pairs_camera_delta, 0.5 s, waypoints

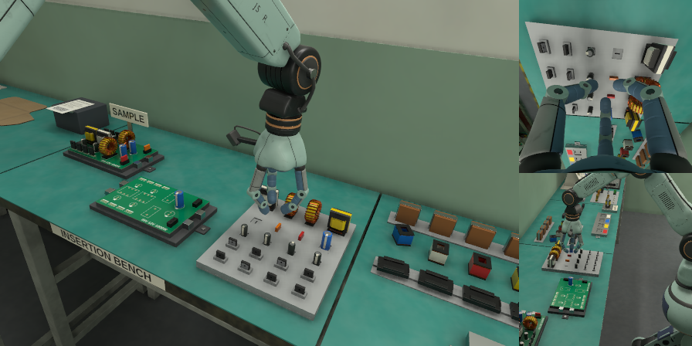R 28 58 648, -7 88 48, 79 -24 56, 27, tips 0 -21 146, 19 11 147, -18 11 146. Base. Camera 432, 6 -87 -48

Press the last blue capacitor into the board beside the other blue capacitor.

position x=+96 y=+27 z=-21 rotation rx=+1.5 ry=-19.1 rz=-11.5 grip=+1 thumb thumb_x=+0 thumb_y=+0 thumb_z=+0 index index_x=+0 index_y=+0 index_z=+0 middle middle_x=+0 middle_y=+0 middle_z=+0
